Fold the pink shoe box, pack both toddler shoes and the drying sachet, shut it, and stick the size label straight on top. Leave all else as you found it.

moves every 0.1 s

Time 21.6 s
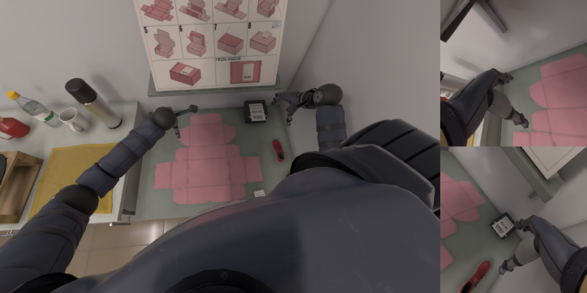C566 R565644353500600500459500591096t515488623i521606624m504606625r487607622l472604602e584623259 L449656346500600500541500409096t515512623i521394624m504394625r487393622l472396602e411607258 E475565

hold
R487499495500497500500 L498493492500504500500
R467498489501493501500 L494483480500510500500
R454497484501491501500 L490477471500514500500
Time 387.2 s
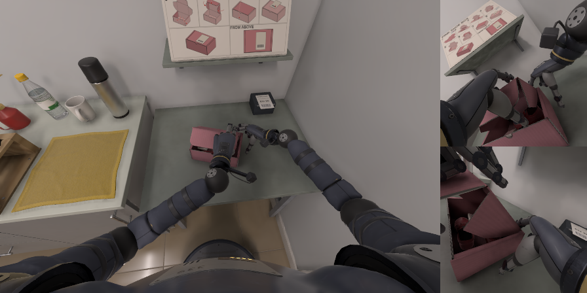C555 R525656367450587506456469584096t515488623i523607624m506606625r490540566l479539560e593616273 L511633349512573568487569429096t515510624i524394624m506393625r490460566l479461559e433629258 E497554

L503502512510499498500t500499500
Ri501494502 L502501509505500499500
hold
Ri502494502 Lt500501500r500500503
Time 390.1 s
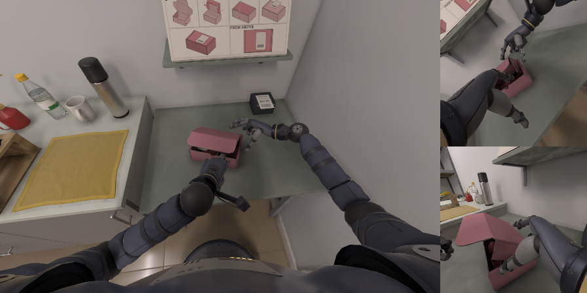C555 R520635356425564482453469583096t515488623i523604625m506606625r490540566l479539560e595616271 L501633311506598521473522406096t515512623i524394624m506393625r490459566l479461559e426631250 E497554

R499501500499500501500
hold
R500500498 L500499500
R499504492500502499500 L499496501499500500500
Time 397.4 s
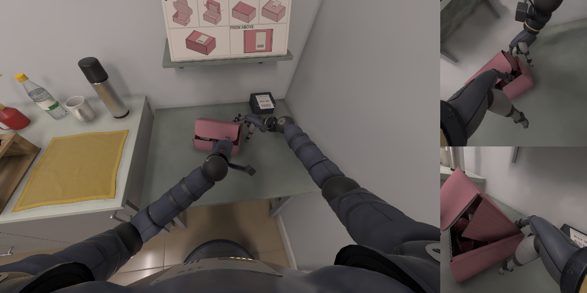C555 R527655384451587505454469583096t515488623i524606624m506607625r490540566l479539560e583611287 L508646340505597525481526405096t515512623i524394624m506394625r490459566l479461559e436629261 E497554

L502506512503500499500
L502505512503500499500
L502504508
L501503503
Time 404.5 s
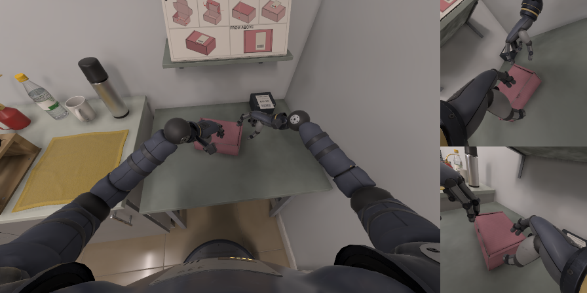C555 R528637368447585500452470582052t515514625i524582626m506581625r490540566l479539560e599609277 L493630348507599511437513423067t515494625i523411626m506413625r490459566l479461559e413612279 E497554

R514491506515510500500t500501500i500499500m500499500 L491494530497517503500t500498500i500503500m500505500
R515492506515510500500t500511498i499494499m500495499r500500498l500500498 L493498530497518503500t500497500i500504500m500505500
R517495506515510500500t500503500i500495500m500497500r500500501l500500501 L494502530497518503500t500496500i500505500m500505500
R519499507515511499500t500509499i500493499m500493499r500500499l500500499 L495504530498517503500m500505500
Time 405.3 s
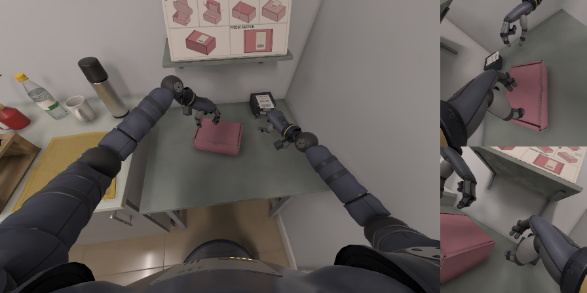C555 R545634376458573554477434572035t515521624i523572625m506572625r490540566l479539560e603616260 L487631374500600500406500466050t515489625i524422625m506426625r490459566l479461559e425592301 E497554

R522507507514512498500 L499501505500503501500t500496500i500505500m500505500
R522507507514512498500 Lt500495500i500505500m500505500
R521507508515512499500 Lt500495500i500505500m500505500
R521508508514512499500 L499500500t500495500i500505500m500505500
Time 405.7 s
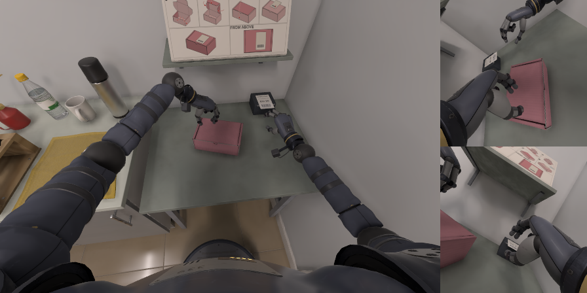C555 R556636380471560575487420559036t515521624i523572625m506572625r490540566l479539560e599620256 L487631376500600500405500469038t515483625i524428625m506432625r490459566l479461559e427591302 E497554

R522508509514512499500 Lt500494500i500505500m500505500
R523508509514512498500 Lt500494500i500505500m500505500
R520507508513512498500 Lt500494500i500505500m500505500
R511504505508507499500 Lt500494500i500505500m500505500
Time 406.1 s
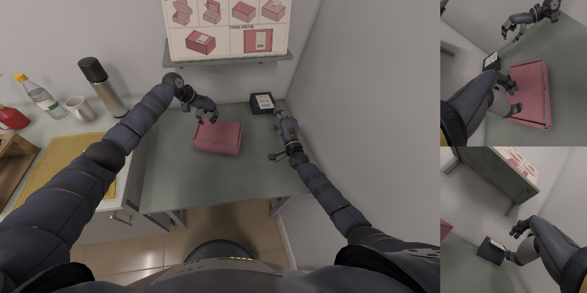C555 R566639384487543589494410543036t515521624i523572625m506572625r490540566l479539560e594623257 L487631375500600500405499468025t515476625i524434625m506439625r490459566l479461559e426591302 E497554

R504501502503502500500 Lt500494500i500505500m500505500
R501500500 Lt500494500i500505500m500505500
Lt500494500i500505500m500505500
Lt500494500i500506500m500506500
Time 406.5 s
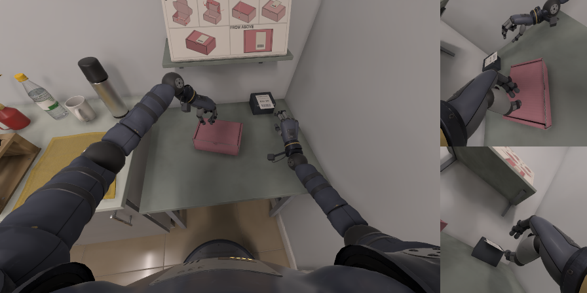C555 R567639385489541591495409540036t515521624i523572625m506572625r490540566l479539560e593623257 L487631375500600500405499468011t515469625i524441626m506445626r490459566l479461559e426591302 E497554

Lt500494500i500506500
Lt500494500i500506500
Lt500494500i500505500
Lt500494500 B502500500
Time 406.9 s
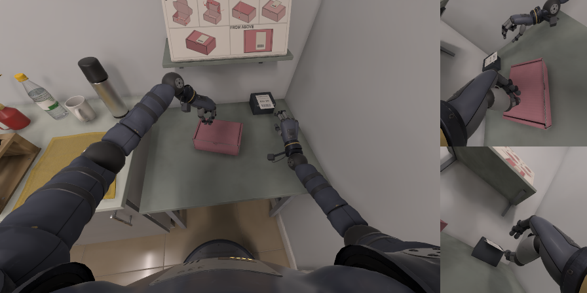C555 R567639385489541591495409540036t515521624i523572625m506572625r490540566l479539560e593623257 L487631375500600500405499468000t515462625i524448626m506449626r490459566l479461559e427591302 E497554

Lt500494498i499504499m500502499 B505500500
Lt501488495i498507497m499506497r500500497l500499499 B507500500
Lt501488495l501500497 B509500500
Lt501493497i499503498m500503498r500500497l501499497 B509500500
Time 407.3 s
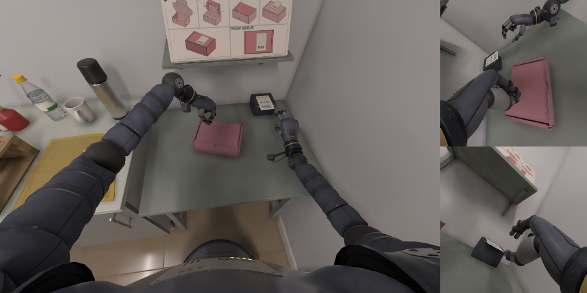C555 R567639385489541591495409541036t515521624i523572625m506572625r490540566l479539560e593623257 L487631375500600500405499468000t515457624i524451625m506451625r490459564l479461558e427591302 E497554

Lt500497499i499501499m500501499r500500497 B509500500
Lr500500497l500500498 B508500500
Lr500500497l500499498 B506500500
Lr500499498 B504500500
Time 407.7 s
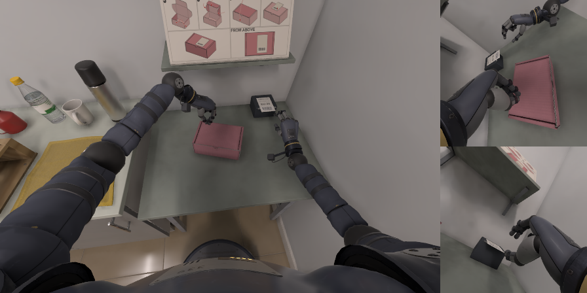C555 R567640385489541591495409541036t515521624i523572625m506572625r490540566l479539560e593623257 L487631375500600499405499468000t515458624i523449625m506450625r490459561l479460555e427591302 E497554

hold
hold
Ll500500501 B501500500
B503500500
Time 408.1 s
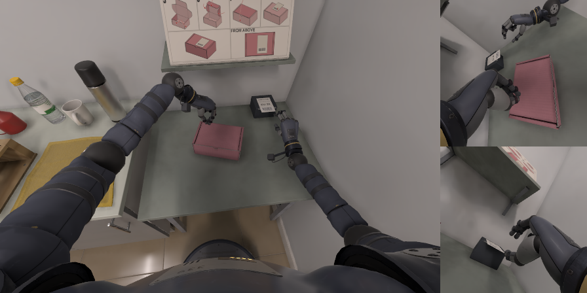C555 R567639385489541591495409540036t515521624i523572625m506572625r490540566l479539560e593623258 L487631376500600500405499468000t515458624i523449625m506450625r490459560l478459554e427591302 E497554

B504500500
Lr500500501 B504500500
B504500500
B504500500
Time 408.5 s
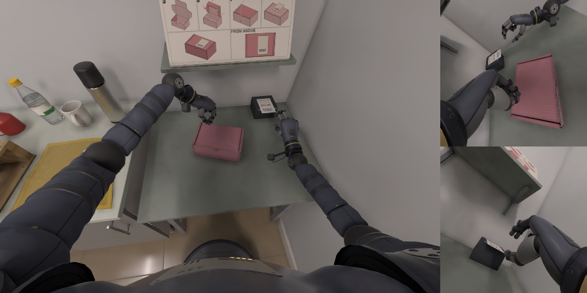C555 R567640385489541591495409541036t515521624i523572625m506572625r490540566l479539560e593623257 L487631375500600500405499468000t515458624i523449625m506450625r490459561l478459555e427591302 E497554

B505500500
B505500500
B504500500
B504500500
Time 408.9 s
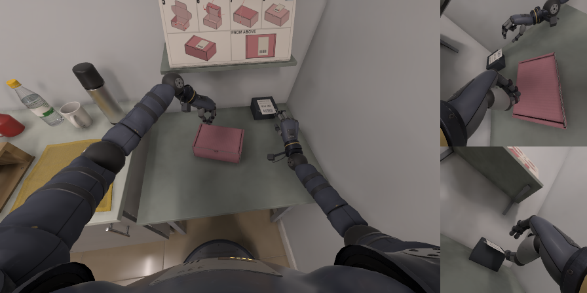C555 R567640385489541591495409541036t515521624i523572625m506572625r490540566l479539560e593623257 L487631375500600499405499468000t515458624i523449625m506450625r490459561l478459555e427591302 E497554

hold
B502500500
hold
hold
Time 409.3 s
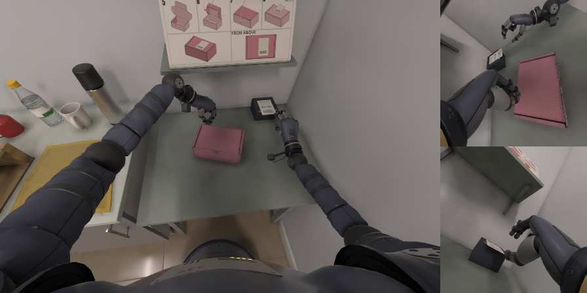C555 R567639385489541591495409540036t515521624i523572625m506572625r490540566l479539560e593623258 L487631375500600500405499468000t515458624i523449625m506450625r490459561l478459555e427591302 E497554

hold
L500500501
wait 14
R499509515500499501500t500501500m500499500
R497517529500497501500t500505500i500498500m500497499r500500499l500500499
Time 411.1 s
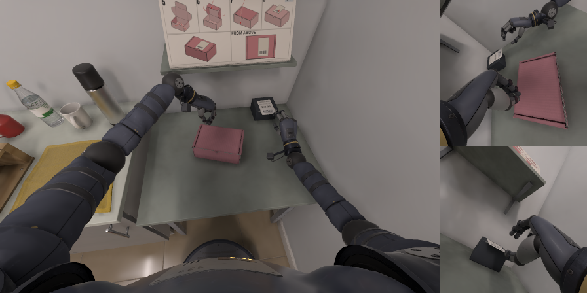C555 R566642389488540591496409540035t515522624i523572625m506572625r490540566l478539560e593622261 L487631376500600500405499468000t515458624i523449625m506450625r490459561l478459555e427591302 E497554

R497518535500496501500t500503500i500497500m500497500r500500501l501500500 L500501501
R498517533499497501500t500502500i500499500m500498500r500500501
R498514529499498501500t500507499i500496499m500496499r500500498l500500498
R497510524499498501500t500501500i500499500m500499500r500500499l500500499
